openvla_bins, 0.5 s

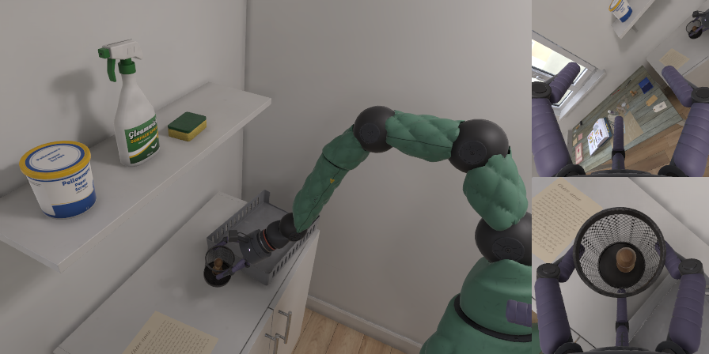R -125 252 1094, -81 49 32, -45 -87 20, 91. L 188 137 305, -82 -9 56, 57 -19 80, 102. Camera 987, 6 -81 -58

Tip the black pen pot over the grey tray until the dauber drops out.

152 83 170 189 92 124 175 128 128 128 128 128 128 255
